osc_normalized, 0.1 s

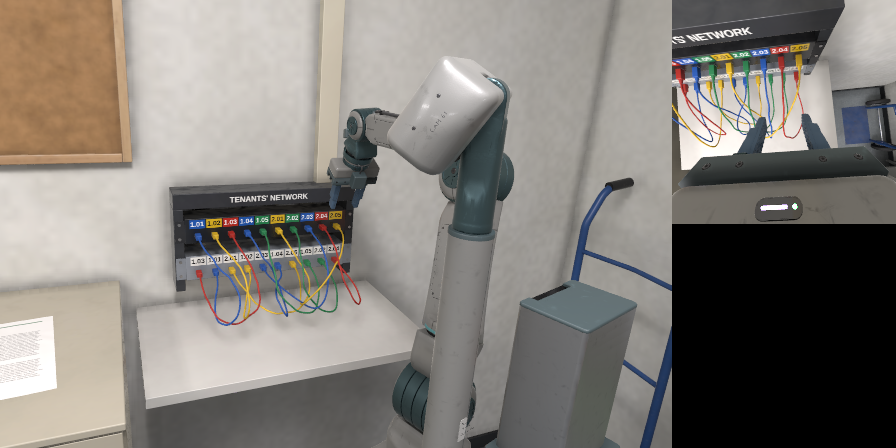R 536 -176 331, 41 -12 -90, -29 -96 -1, 50. Base. Camera -416 627 660, 74 -61 -30, -62 -78 5

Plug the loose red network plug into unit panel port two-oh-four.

[0.001, 0.002, 0.002, 0.000, 0.000, 0.000, 0.10, 0.000, 0.000, 0.000]
